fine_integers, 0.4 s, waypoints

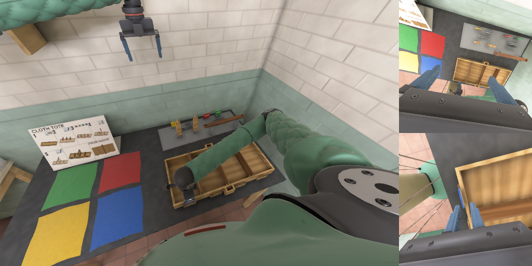R 364 -49 143, 0 0 -100, 100 -2 0, 22. L 796 -27 658, 0 0 -100, 0 -100 0, 110. Base. Head -20 48. Camera 140 -29 863, 62 -23 -75, -34 -94 0
36367,-4906,14281,22394,22007,54,2175,79607,-2670,65819,-31396,-8,30,11000,0,0,0,-3503,8371

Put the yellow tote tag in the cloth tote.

52021,-6605,18485,22277,22177,31,2175,79664,-2698,65790,-31405,-9,24,11000,-2,-2,0,-3511,8365
